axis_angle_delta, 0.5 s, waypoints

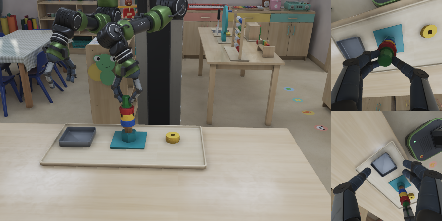R 489 -343 225, 0 0 -100, -86 50 0, 70, tips 0 -44 146, 12 43 147, -12 43 147. L 551 -84 186, -2 -7 -100, 30 95 -7, 20, tips 0 17 144, 12 -22 146, -12 -19 146. Base. Camera 1701 101 671, -91 -3 -42, -4 100 1

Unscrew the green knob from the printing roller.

right position: 0.0 0.0 0.0; gripper: 7.0; thumb: 0.0 0.1 0.0; index: 0.0 0.0 0.0; middle: 0.0 0.0 0.0
left position: -0.1 0.0 0.1; rotation: 0.00 0.00 1.00 78.9; gripper: 0.5; thumb: 0.0 -3.0 -1.6; index: 0.0 2.8 -1.2; middle: 0.0 2.4 -1.1
base: 0.0 0.0 0.0
